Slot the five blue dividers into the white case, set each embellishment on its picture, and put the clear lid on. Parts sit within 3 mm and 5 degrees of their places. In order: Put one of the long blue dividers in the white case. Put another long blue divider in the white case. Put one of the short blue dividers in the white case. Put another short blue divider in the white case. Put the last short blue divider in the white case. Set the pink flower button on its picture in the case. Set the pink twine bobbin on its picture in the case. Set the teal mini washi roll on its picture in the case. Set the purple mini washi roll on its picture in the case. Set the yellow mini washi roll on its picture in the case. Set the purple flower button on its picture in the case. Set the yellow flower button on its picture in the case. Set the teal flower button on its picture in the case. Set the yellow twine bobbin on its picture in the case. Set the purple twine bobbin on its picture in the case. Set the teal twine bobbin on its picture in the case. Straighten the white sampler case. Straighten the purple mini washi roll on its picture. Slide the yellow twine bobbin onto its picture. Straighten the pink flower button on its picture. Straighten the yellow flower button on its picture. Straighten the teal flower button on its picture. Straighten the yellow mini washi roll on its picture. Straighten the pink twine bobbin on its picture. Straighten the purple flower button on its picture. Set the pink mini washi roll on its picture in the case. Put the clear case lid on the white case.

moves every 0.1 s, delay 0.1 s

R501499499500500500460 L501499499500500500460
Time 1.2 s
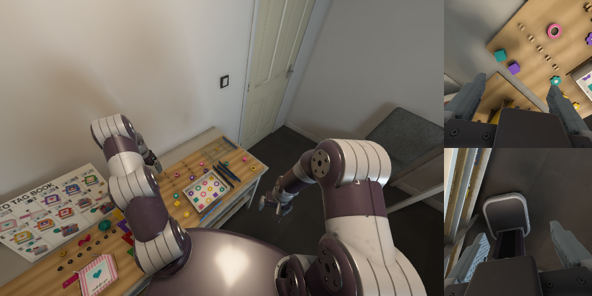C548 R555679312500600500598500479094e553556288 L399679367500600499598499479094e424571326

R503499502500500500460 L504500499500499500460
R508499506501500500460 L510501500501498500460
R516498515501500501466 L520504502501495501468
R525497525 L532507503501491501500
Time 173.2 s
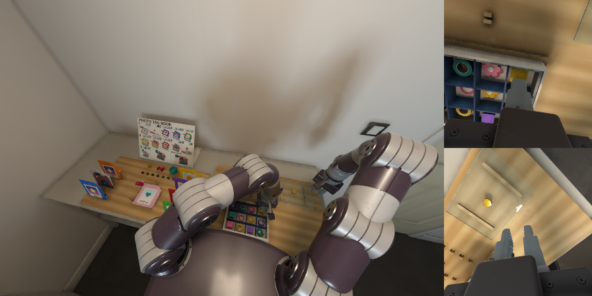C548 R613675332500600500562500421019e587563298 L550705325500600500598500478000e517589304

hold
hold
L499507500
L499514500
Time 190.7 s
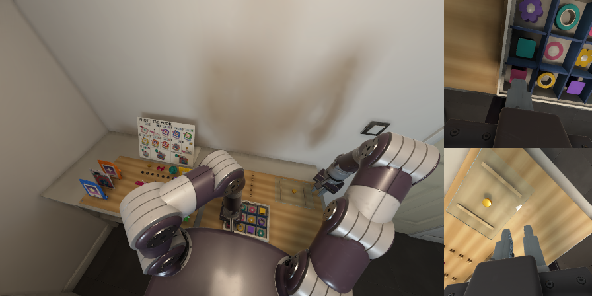C548 R613674332500600500562500421019e587562298 L507704306500600500598500479000e496578298

Re500499501 L499513500e500514499
Re501500501 L500516500500500501500e502517501
L499515500
L499509499
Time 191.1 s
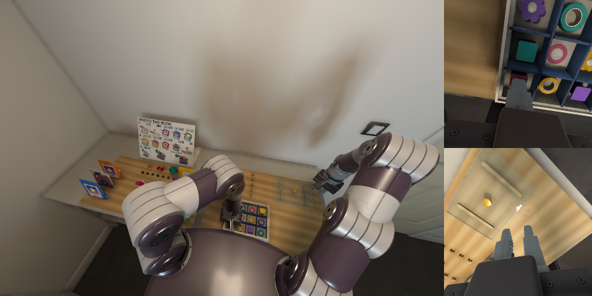C548 R613675332500600500562500421019e587563298 L507710306499600499598501479000e497585299

L499504499
hold
L500502497
L501501496
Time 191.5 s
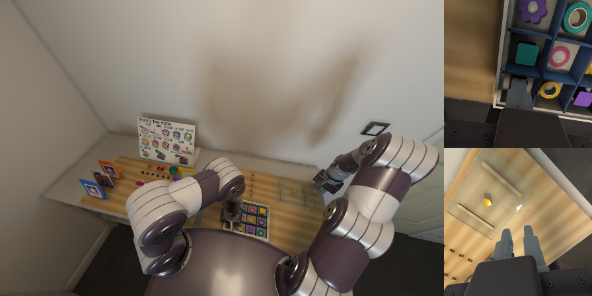C548 R613675332500600500562500421019e587563298 L507711306499600500598501479000e498585299

L500495496
L499488497
L499482498
L499482500
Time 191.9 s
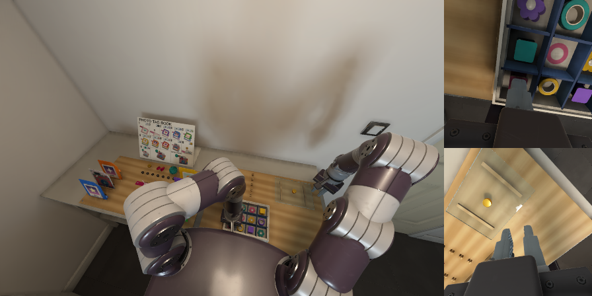C548 R613675332500600500562500421019e587562298 L507708305499600500598501478000e496581297

L499489500
hold
L499499499
hold
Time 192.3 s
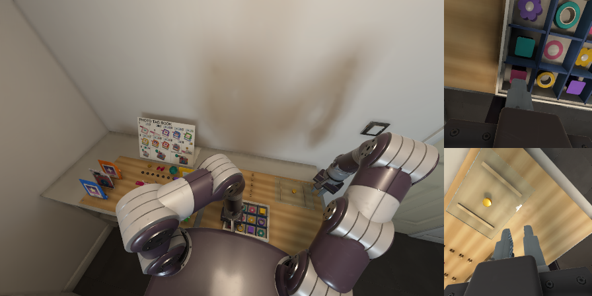C548 R613675332500600500562500421019e587563298 L508704305499600500598501479000e496579296

L499499500
L500500506500500499500
L502500514
L504500528501500499500
